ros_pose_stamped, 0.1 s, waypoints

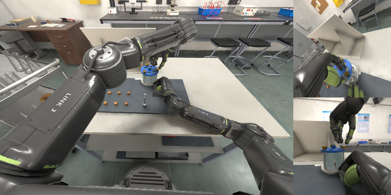R 565 -25 877, 62 53 -57, 78 -32 54, 0, tips 21 44 81, 17 49 125, 6 43 74, -10 41 66, -22 39 60. L 602 -34 979, 6 6 -100, -68 -73 -9, 21, tips 15 -29 124, 24 -64 125, 6 -65 125, -10 -40 66, -22 -39 59. Base. Head 2 48. Camera 94 5 1275, 67 3 -74, 4 -100 0
right_pose: {position: {x: 0.5648, y: -0.0252, z: 0.8771}, orientation: {x: 0.670, y: 0.581, z: 0.461, w: 0.003}}
right_gripper: {position: 0.0000}
right_thumb: {thumb_x: 0.0213, thumb_y: 0.0443, thumb_z: 0.0805}
right_index: {index_x: 0.0169, index_y: 0.0494, index_z: 0.1249}
right_middle: {middle_x: 0.0061, middle_y: 0.0433, middle_z: 0.0740}
right_ring: {ring_x: -0.0099, ring_y: 0.0406, ring_z: 0.0658}
right_little: {little_x: -0.0223, little_y: 0.0386, little_z: 0.0600}
left_pose: {position: {x: 0.6024, y: -0.0340, z: 0.9792}, orientation: {x: -0.929, y: 0.368, z: -0.015, w: 0.040}}
left_gripper: {position: 0.0206}
left_thumb: {thumb_x: 0.0148, thumb_y: -0.0288, thumb_z: 0.1241}
left_index: {index_x: 0.0239, index_y: -0.0640, index_z: 0.1252}
left_middle: {middle_x: 0.0060, middle_y: -0.0648, middle_z: 0.1249}
left_ring: {ring_x: -0.0097, ring_y: -0.0401, ring_z: 0.0658}
left_little: {little_x: -0.0217, little_y: -0.0389, little_z: 0.0591}
base: {forward: 0.0000, left: 0.0000, turn_left: 0.000}
head: {pan: 0.041, tilt: 0.838}

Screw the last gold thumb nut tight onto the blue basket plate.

right_pose: {position: {x: 0.5652, y: -0.0247, z: 0.8696}, orientation: {x: 0.671, y: 0.587, z: 0.453, w: -0.003}}
right_gripper: {position: 0.0003}
right_thumb: {thumb_x: 0.0212, thumb_y: 0.0446, thumb_z: 0.0805}
right_index: {index_x: 0.0179, index_y: 0.0445, index_z: 0.1229}
right_middle: {middle_x: 0.0061, middle_y: 0.0433, middle_z: 0.0739}
right_ring: {ring_x: -0.0100, ring_y: 0.0398, ring_z: 0.0663}
right_little: {little_x: -0.0222, little_y: 0.0387, little_z: 0.0606}
left_pose: {position: {x: 0.6036, y: -0.0360, z: 0.9769}, orientation: {x: -0.949, y: 0.311, z: -0.009, w: 0.043}}
left_gripper: {position: 0.0201}
left_thumb: {thumb_x: 0.0140, thumb_y: -0.0288, thumb_z: 0.1239}
left_index: {index_x: 0.0239, index_y: -0.0645, index_z: 0.1257}
left_middle: {middle_x: 0.0051, middle_y: -0.0657, middle_z: 0.1249}
left_ring: {ring_x: -0.0097, ring_y: -0.0400, ring_z: 0.0656}
left_little: {little_x: -0.0214, little_y: -0.0390, little_z: 0.0588}
base: {forward: 0.0003, left: 0.0004, turn_left: 0.000}
head: {pan: 0.031, tilt: 0.836}
